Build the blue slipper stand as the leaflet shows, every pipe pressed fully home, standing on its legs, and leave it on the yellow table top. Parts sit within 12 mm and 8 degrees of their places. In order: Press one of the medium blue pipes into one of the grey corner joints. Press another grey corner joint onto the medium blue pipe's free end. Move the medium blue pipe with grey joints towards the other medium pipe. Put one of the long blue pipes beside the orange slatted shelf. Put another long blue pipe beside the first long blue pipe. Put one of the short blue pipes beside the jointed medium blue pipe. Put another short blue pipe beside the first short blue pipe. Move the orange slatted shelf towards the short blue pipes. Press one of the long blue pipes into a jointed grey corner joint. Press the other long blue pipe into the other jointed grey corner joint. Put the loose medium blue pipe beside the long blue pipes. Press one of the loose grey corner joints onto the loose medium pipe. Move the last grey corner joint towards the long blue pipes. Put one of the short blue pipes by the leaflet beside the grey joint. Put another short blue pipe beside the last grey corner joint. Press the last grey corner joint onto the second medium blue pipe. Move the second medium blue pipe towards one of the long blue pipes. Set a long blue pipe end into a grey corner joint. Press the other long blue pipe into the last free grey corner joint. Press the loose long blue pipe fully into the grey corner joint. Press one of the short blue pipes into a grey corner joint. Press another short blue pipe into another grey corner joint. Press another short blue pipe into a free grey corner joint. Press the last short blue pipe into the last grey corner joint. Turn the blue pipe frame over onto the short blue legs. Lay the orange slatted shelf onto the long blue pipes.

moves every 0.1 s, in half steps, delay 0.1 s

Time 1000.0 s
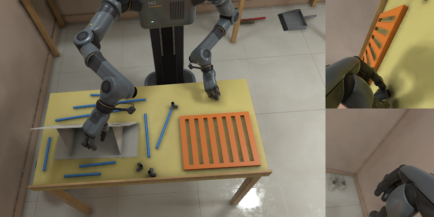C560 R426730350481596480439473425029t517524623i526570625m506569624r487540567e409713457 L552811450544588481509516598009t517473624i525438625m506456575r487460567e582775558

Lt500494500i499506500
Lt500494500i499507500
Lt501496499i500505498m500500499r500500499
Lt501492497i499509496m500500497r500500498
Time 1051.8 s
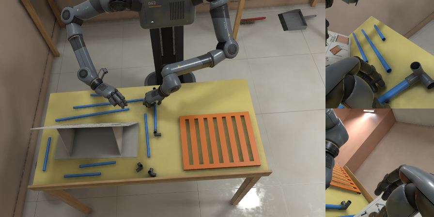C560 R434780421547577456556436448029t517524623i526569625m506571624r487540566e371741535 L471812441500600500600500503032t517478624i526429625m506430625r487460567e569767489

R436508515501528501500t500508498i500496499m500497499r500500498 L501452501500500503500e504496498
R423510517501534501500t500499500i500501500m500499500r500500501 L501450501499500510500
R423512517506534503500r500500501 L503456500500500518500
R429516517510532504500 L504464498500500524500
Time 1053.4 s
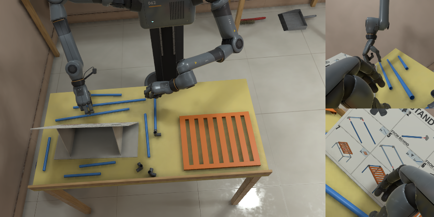C560 R389801429502600495515494401029t517524623i526570625m506570624r487540567e367698523 L472793441458591499591542503032t517478624i526429625m506430625r487460567e577771500

R490506502509504502500
hold
hold
hold
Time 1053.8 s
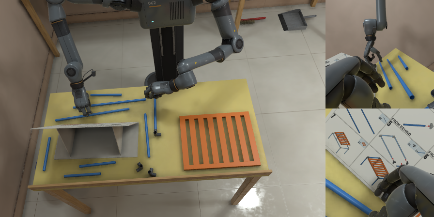C560 R387802430500600500513500401029t517524623i526570625m506570624r487540567e368696520 L472793441458591499591542503032t517478624i526429625m506430625r487460567e577771500

R500506497
R500514497
R503524497
R501534499500498500500
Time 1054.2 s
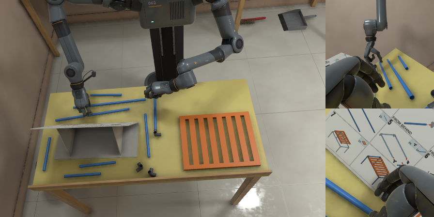C560 R387804429500600500513500401029t517524623i526570625m506570624r487540567e367700521 L472793441458591499591542503032t517478624i526429625m506430625r487460567e577771500

R503538497
R500536497
R500532497
R501526499
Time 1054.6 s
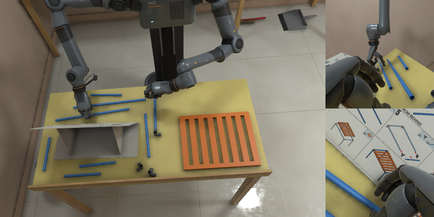C560 R387812429500600500514500401029t517524623i526570625m506570624r487540567e366709521 L472793441458591499591542503032t517478624i526429625m506430625r487460567e577771500

R500516500
R499510501
hold
hold
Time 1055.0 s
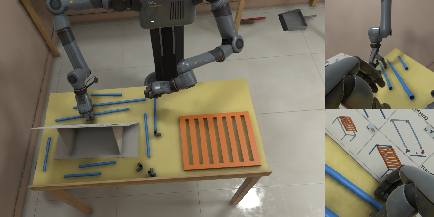C560 R387814429500600500514500401029t517524623i526570625m506570624r487540567e366712521 L472792441458591499591542503032t517478624i526429625m506430625r487460567e577771500

R500508500t500504500i499494499m500496500 L499500499
hold
Ri499495500m500495500
Rt500504500i500497500m500495500
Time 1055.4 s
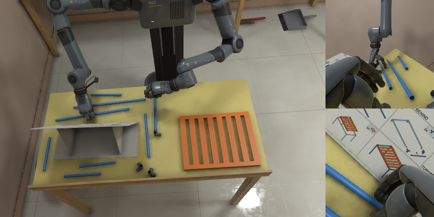C560 R387814429500600500514500401023t516525623i525564624m506566624r487540567e366711521 L472792441458591499591542503032t517478624i526429625m506430625r487460567e577771500

Rt500504500i500496500m500496500
Rt500505500i500495500m500495500
Rt501506500m500495500
Rt501506500i500496500m500495500
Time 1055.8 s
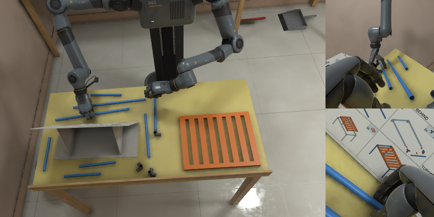C560 R387814429500600500514500401017t516526624i525560625m506560624r487540567e366711521 L472792441458591499591542503032t517478624i526429625m506430625r487460567e577771500

Rt501507500i500495500m500495500
Rt501508499i500495500m500495500
Rt501509499i500495500m500495500
Rt501510499i500496500m500496500
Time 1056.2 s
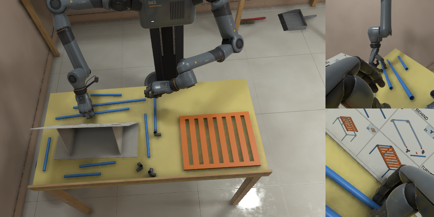C560 R387814429500600500513500401011t516527625i524555625m506554625r487540567e366711521 L472792441458591498591542503032t517478624i526429625m506430625r487460567e577771500

Rt501510498i500498499m500499499
Rt502518495i500495498m500496497r500500498
Rt503525492i499492496m500493495r500500497
Ri499491496m500492496
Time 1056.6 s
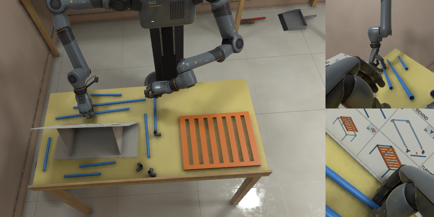C560 R387814429500600500514500401008t516529624i524554625m506554624r487540565e366711521 L472792441458591498591542503032t517478624i526429625m506430625r487460567e577771500

Rt503524492i499490496m500490496r500500497
Rr500500497
hold
Rm500491495r500500497
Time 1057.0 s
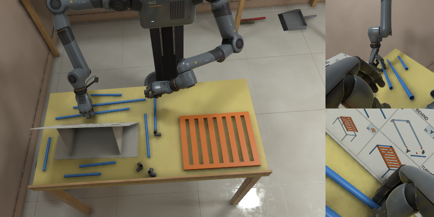C560 R387814429500600500514500401007t516530624i524553624m506553625r487540561e366711521 L472792441458591498591542503032t517478624i526429625m506430625r487460567e577771500

hold
R499506499 L504500498499498501500
R499498499r500501498 L514496496500496503500
R499482499 L532490494500492506500
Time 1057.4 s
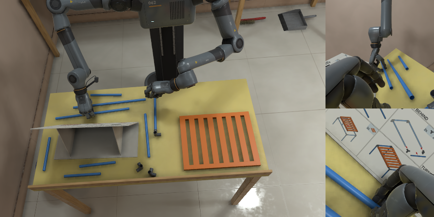C560 R387814429500600500514500401007t516530624i524554625m506553624r487541559e366711521 L473792441457590498590543504032t517478624i526429625m506430625r487460567e579771501

R501462499 L555482493498488509500
R517450502494500500500r500501498 L576476496496482513500
R540450506489500501500 L590472495497478516500
R561462509484502499500e497518540 L595470493495478517500
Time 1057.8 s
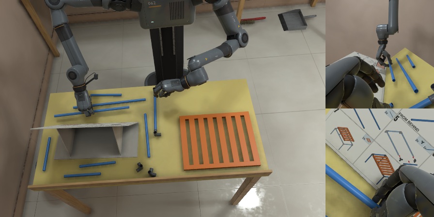C560 R391805429500600496514496401007t516530624i524554625m506553624r487542557e366704523 L488787439450586490585551514032t517478624i526429625m506430625r487460567e588771513

R580474510479502497500e492566563 L596470492495478517500
R593482510471502496500e498604568 L596470492497476516500e531494576
R604486510469502496500 L596470492497476516500
R608488511470502497500 L596476492497476516500
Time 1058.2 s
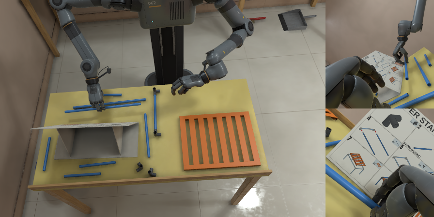C560 R411800431502597477512477403007t516530624i524554625m506553624r486542556e366723537 L508780437443579478574561526032t517478624i526429625m506430625r487460567e596769529

R610488509470502497500 L597482490498476511500
R610490509469502496500e553626539 L599490489499476507500
R608492508469502496500 L597498490500476503500
R607492509470502497500 L597506490500476500500
